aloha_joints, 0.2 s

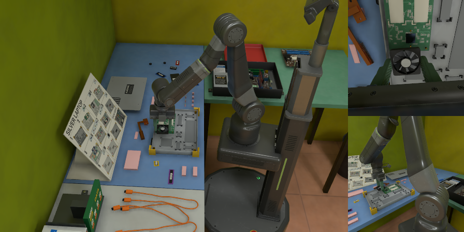R joints -33 26 102 -1 52 -70, 429 157 59, 1 -1 -100, -97 -24 -1, 53. Torso joints 374. Base. Camera 95 1314 1151, 18 -74 -65, -97 -24 0
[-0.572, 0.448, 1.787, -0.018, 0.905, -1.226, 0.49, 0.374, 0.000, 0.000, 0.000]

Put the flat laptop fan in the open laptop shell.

[-0.684, 0.450, 1.804, -0.009, 0.886, -1.067, 0.40, 0.373, 0.000, 0.000, 0.000]
